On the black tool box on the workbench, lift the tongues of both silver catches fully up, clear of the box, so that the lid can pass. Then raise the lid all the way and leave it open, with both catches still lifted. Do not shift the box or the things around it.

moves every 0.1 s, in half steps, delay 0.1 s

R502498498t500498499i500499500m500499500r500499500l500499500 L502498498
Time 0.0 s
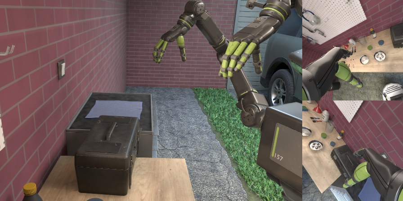C518 R520546522500600499410500456096t515488623i521606624m504606625r487607622l472604602e589547562 L558535421500600500590499543096t515512623i521394624m504394625r487393622l472396602e628524385

Rt499489496i501500500m500485501r500491501l500490505
Ri500499500m500484501r499484503l497486506
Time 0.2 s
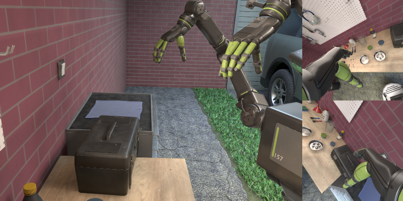C518 R520546522500600499410500456096t515487623i521605624m504606625r487606622l472603603e589547562 L558535421501600500590499543096t515512623i521394624m504394625r487393622l472396602e628524385

Ri500497501m499487502r497484502l496486506
Rm499484499r497484501l497485504
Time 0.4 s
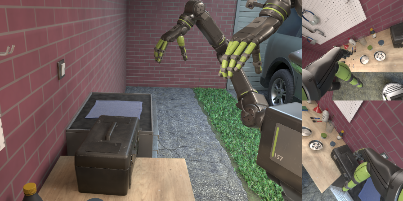C518 R520546523500600499410500456096t514480620i522605624m504595626r487598623l471596606e589547562 L558535421501600500590499543096t515512623i521394624m504394625r487393622l472396602e628524385

Ri500496500m500484498r498484500l498485503
Ri500498500m501484498r500484499l499485502
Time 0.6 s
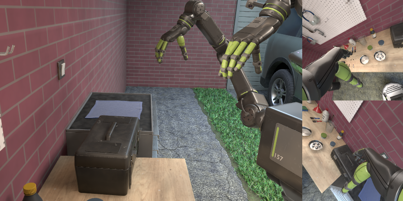C518 R520546523500600499410500456096t514478619i521602625m503584626r485586624l468585610e589547562 L558535421501600500590499543096t515512623i521394624m504394625r487393622l472396602e628524385

Ri500498500m501485496r501485498l501486501
Ri500498500m501485495r502485497l503487500
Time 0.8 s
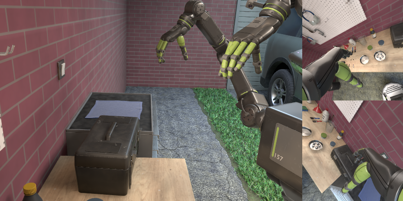C518 R520546523500600499410500456096t514478619i521600625m504576625r484578624l467577611e589547562 L558535421501600500590499543096t515512623i521394624m504394625r487393622l472396602e628524385

Rm501486495r502485496l505487499
Ri500499500m500487493r502486495l505488498
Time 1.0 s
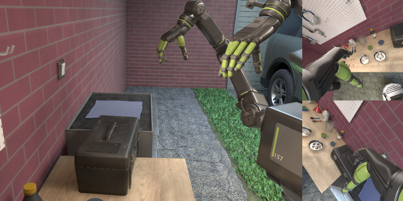C518 R520546523500600499410500456091t514478619i521599625m504567622r485569622l469569611e589547562 L558535421501600500590499543096t515512623i521394624m504394625r487393622l472396602e628524385

Rm500487493r502486494l505488497
Rm500488492r502487493l505488496
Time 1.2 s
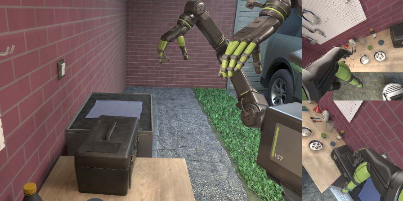C518 R520546523500600499410500456085t514477619i521598625m504557617r487557618l473559610e589547562 L558535421501600500590499543096t515512623i521394624m504394625r487393622l472396602e628524385

Rm501489491r502487493l505488495
Rm501489491r502488492l505489495
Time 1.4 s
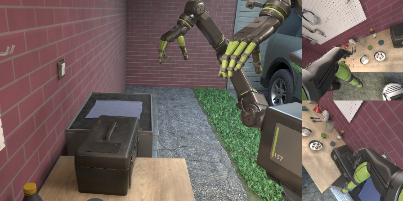C518 R520546523500600499410500456081t514477619i521598625m505549613r488549614l476551607e589547562 L558535421501600500590499543096t515512623i521394624m504394625r487393622l472396602e628524385

Rm501490490r502489491l504489494
R504496497m501491490r502489490l504490493
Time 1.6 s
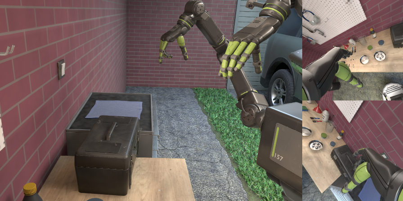C518 R520546523500600499410500456078t514477619i521598625m505542607r489541609l478544604e589547562 L558535421501600500590499543096t515512623i521394624m504394625r487393622l472396602e628524385

R505496495m500492489r501490490l505490492
Rm500493489r501491489l505491492
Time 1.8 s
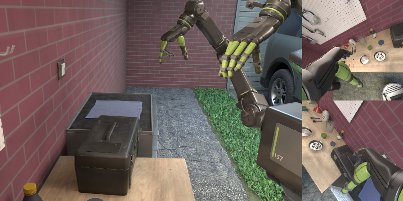C518 R521546522500600499410500456076t514477619i521598625m506536600r491534603l480538600e590547562 L558535421501600500590499543096t515512623i521394624m504394625r487393622l472396602e628524385

Rm500494489r501492489l504493493
Rm500496491r501494490l503496494
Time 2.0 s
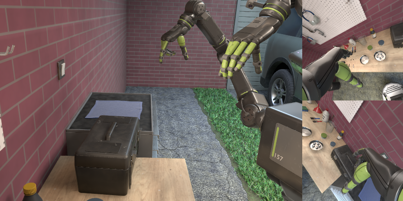C518 R521546522500600499410500456073t514477619i521598625m506532593r491529596l481532595e590547562 L558535421501600500590499543096t515512623i521394624m504394625r487393622l472396602e628524385

R500498498m500499493r500497492l503498496
R489504491500504502500m500501495r500499494l503499496
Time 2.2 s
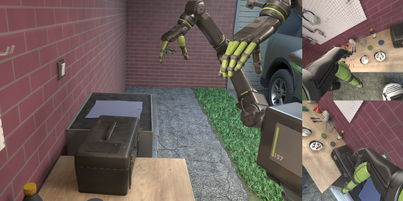C518 R521546522500600499410500456072t514477619i521598625m506529587r492525590l482529591e590547562 L558535421501600500590499543096t515512623i521394624m504394625r487393622l472396602e628524385

R476514483499508506500m500501495r500500495l503500496
R461526473499514510500m500501495r500500495
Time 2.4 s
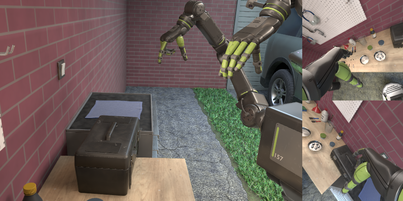C518 R519546521499600499409499458072t514477619i521598625m506530584r492525587l482528589e589547561 L558535421500600500590499543096t515512623i521394624m504394625r487393622l472396602e628524385

R448538466499518512500m500502495r500500495l502500496
R438548458499522512500m500502496r500501495l502499496
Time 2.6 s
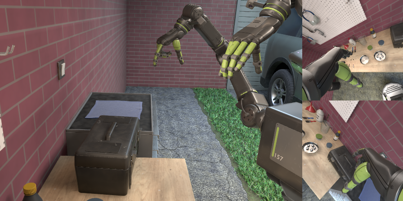C518 R514550518495600498407495464073t514477619i521598625m506531580r492525584l482528587e588547561 L558535421500600500590499543096t515512623i521394624m504394625r487393622l472396602e628524385

R435556456498524514500m500502496r499501495l502499496
R435562456498522516500m500502496r499501496l503500496
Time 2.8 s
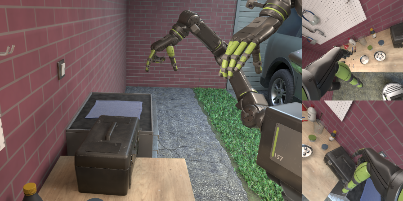C518 R506556514491600499405491472073t514477619i521598625m506532577r492525581l482527584e587547561 L558535421501600500590499543096t515512623i521394624m504394625r487393622l472396602e628524385

R438564458496520516500m500502496r499501496l503500496
R442568461496520514500m500502496r500501496l503500496
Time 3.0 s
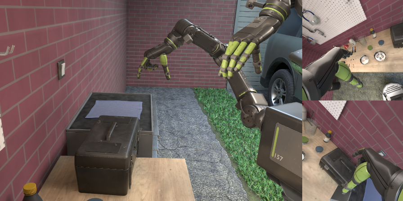C518 R499563509486599499403486479074t514477619i521598625m506534575r492526578l482527582e585547560 L558535421501600500590499543096t515512623i521394624m504394625r487393622l472396602e628524385

R444574463497520512500m500502498r500502496l502500496
R450578466499518512500m500501499r500502496l502500496
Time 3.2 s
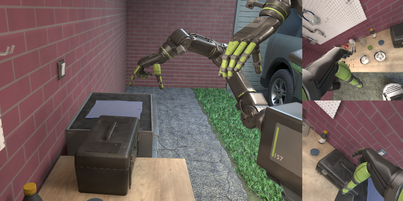C518 R492570505481598499403481487075t514477619i521598625m506535572r492527575l482527580e582546558 L558535421501600500590499543096t515512623i521394624m504394625r487393622l472396602e628524385

R453584468499516510500r499502496l502501496
R459588471499514510500r499502496l502501496
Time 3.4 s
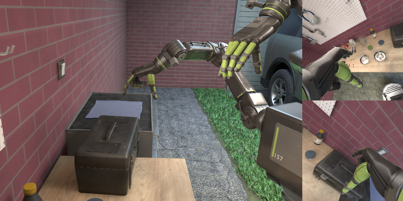C518 R487579502477597500403477494075t514477619i521598625m506536572r492528573l482526577e579544555 L558535421501600500590499543096t515512623i521394624m504394625r487393622l472396602e628524385

R465590476497510508500r499502496l502501496
R474588481497508506500r499502496l502501496e463502475
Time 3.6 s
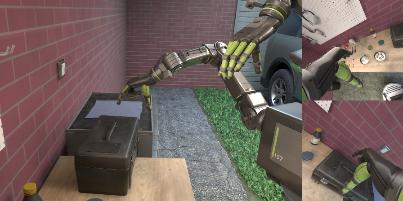C518 R482589499474597501403475498075t514477619i521598625m506536572r491529570l482527575e575543551 L557535421501600500590499543096t515512623i521394624m504394625r487393622l472396602e628524385

R480584483499508506500r499503497l502501496
R486576486500506504500r499503497l502501496
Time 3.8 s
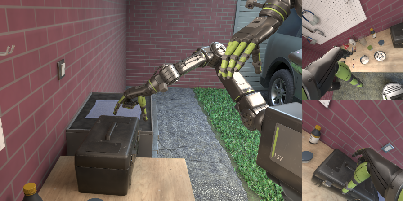C518 R479599497473596501404473501075t514477619i521598625m506536572r491531567l482527573e571544549 L557535421501600500590499543096t515512623i521394624m504394625r487393622l472396602e628524385

R489570489498504504500r500503497l501501496
R491562493l501501496
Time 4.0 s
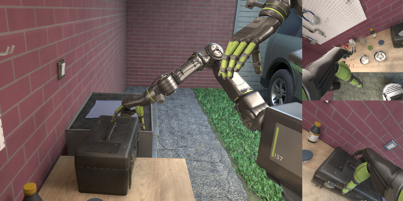C518 R477607496472596502404472503075t514477619i521598625m506536572r491533565l482528570e567545546 L557535421501600500590499543096t515512623i521394624m504394625r487393622l472396602e628524385

R495554495500502502500l501501496
R498542496l501502496
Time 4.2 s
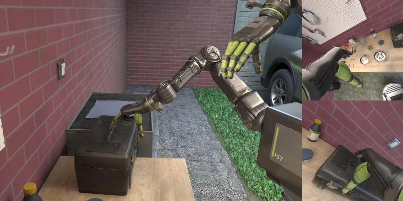C518 R475614495471596501404471504075t514477619i521598625m506536572r491534564l482529568e563547546 L557535421501600500590499543096t515512623i521394624m504394625r487393622l472396602e628524385

R500530496l501502496
R502514498l501502496
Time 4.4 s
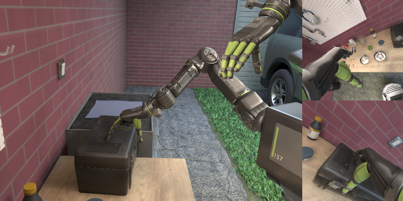C518 R475619495471596502404471505075t514477619i521598625m506536572r491534564l482529566e561549545 L557535421501600500590499543096t515512623i521394624m504394625r487393622l472396602e628524385

Rl500502497
Rr499500500l500502497
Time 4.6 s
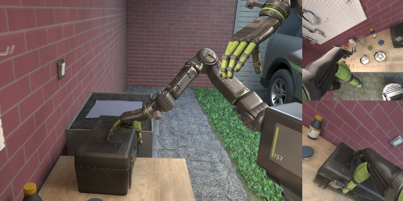C518 R475620495471596502404471505075t514477619i521598625m506536572r491534564l482530564e559550545 L557535421501600500590499543096t515512623i521394624m504394625r487393622l472396602e628524385

Rl500502497
Rl500502497
Rl500502497
Rl500502497
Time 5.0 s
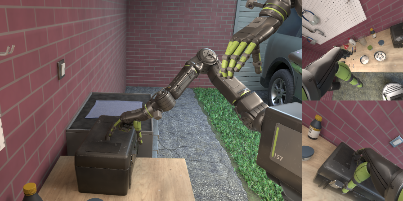C518 R475620495471596502405471505075t514477619i521598625m506536572r490534563l480534559e560550545 L557535421501600500590499543096t515512623i521394624m504394625r487393622l472396602e628524385

Rl500502497
Rl500503497
hold
Rl500502498
hold
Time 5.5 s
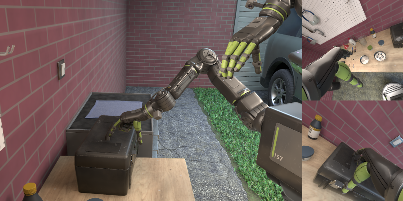C518 R475620495471596502405471505075t514477619i521598625m506536572r490534563l479537555e560550545 L557535421501600500590499543096t515512623i521394624m504394625r487393622l472396602e628524385

R496502500500500502500l500501499
R484510498499500506500
R478518497
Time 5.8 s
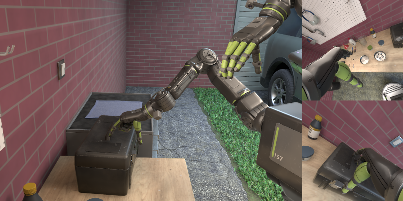C518 R474620495470595502405470505075t514477619i521598625m506536572r490534563l479537555e559551545 L558535421501600500590499543096t515512623i521394624m504394625r487393622l472396602e628524385

R480522498500500504500
R484524500
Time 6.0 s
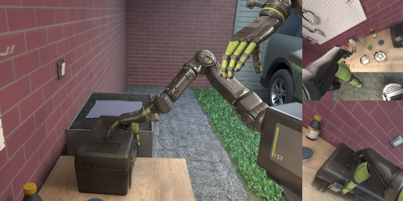C518 R472622494469595501405468505075t514477619i521598625m506536572r490534563l479538554e557552544 L558535421501600500590499543096t515512623i521394624m504394625r487393622l472396602e628524385

R490524501
R494522499
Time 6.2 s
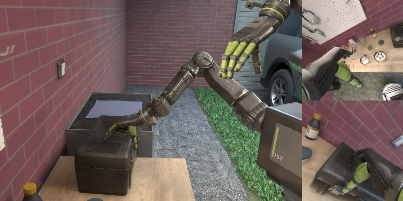C518 R469626495468595501405468505075t514477619i521598625m506536572r490534563l479538554e555554544 L557535421501600500590499543096t515512623i521394624m504394625r487393622l472396602e628524385

R498520500
R500512500
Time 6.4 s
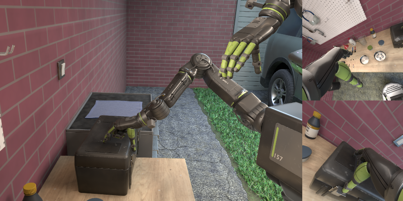C518 R469628495468595502406468505075t514477619i521598625m506536572r490534563l479538554e553556543 L557535421501600500590499543096t515512623i521394624m504394625r487393622l472396602e628524385

R502510500t501502501
Rt501503501
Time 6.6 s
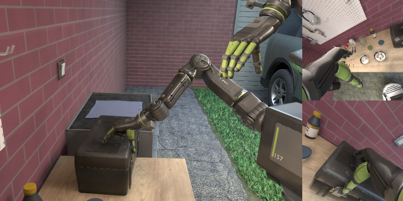C518 R468629495467595501406467505076t514476618i521598625m506536572r490534563l479538554e553556543 L558535421501600500590499543096t515512623i521394624m504394625r487393622l472396602e628524385

Rt501504502
Rt502505502
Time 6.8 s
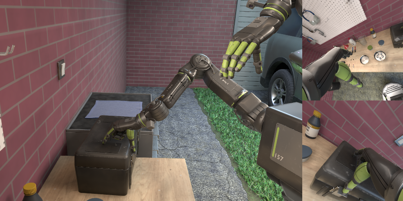C518 R468629494468595501405468505076t513476618i521598625m506536572r490534563l479538554e553556543 L558535421500600500590500543096t515512623i521394624m504394625r487393622l472396602e628524385

R504516500t502505503
R506532503
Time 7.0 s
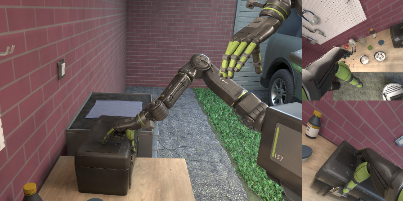C518 R468629494468595501405468505076t513477618i521598625m506536572r490534563l479538554e553556543 L558535421501600500590499543096t515512623i521394624m504394625r487393622l472396602e628524385

R506542503t503504502e486520500
R507550505
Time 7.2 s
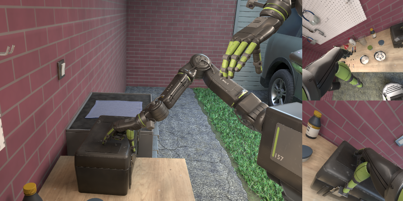C518 R468629494468595501405468505075t512477618i521598625m506536572r490534563l479538554e552556543 L558535421500600500590500543096t515512623i521394624m504394625r487393622l472396602e628524385

R509554505
R511552507
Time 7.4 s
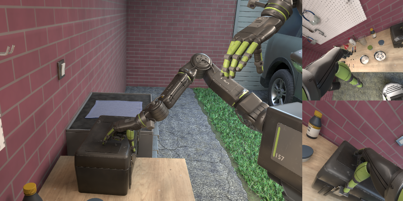C518 R468630494469595500405469505074t510478618i521599625m506536572r490534563l479538554e552556542 L559535421500600500590500543096t515512623i521394624m504394625r487393622l472396602e628524385

R513550508i500497501
R509542509i500491503
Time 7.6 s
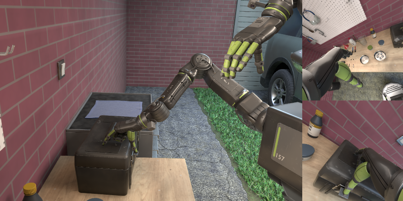C518 R470631494470595500405470505083t511472615i521606623m506536572r490534563l479538554e552556542 L559535421500600500590500543096t515512623i521394624m504394625r487393622l472396602e628524385

R505538507i500489504
R505534507
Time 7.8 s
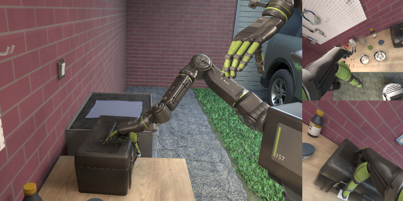C518 R471632494468595501405468505089t512469613i522610622m506536572r490534563l479538554e552557543 L559535421500600500590500543096t515512623i521394624m504394625r487393622l472396602e628524385

R507532507
R507530505
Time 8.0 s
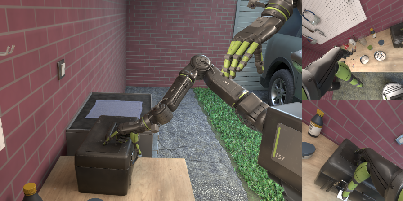C518 R472632494468595501405468505091t512468613i522613621m506536572r490534563l479538554e552558544 L559535421500600500590500543096t515512623i521394624m504394625r487393622l472396602e628524385

R511526505502502504500
R516518504503502508500
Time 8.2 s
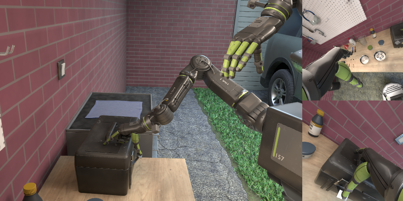C518 R473633494467595501406467505092t513468613i522615620m506536572r490534563l479538554e553558544 L558535421500600500590500543096t515512623i521394624m504394625r487393622l472396602e628524385

R520510504502500514500
R520498502502500520500
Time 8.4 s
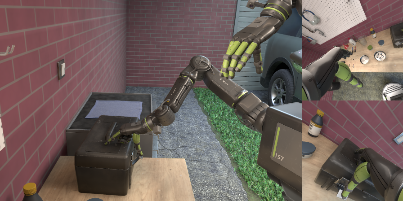C518 R474633494465594501406465505090t513469613i522613621m506536572r490534563l479538554e553559546 L558535421500600500590500543096t515512623i521394624m504394625r487393622l472396602e628524385

R520494502502502520500t502508505i500491503
R520492500502500516500t500504503i501499501
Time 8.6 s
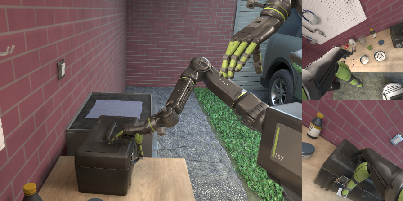C518 R476632494459591502409459505082t515473616i522604624m506536572r490534563l479538554e554561548 L558535421500600500590499543096t515512623i521394624m504394625r487393622l472396602e628524385

R520490498503500512500t501503502i500496501
R520488498t501502501
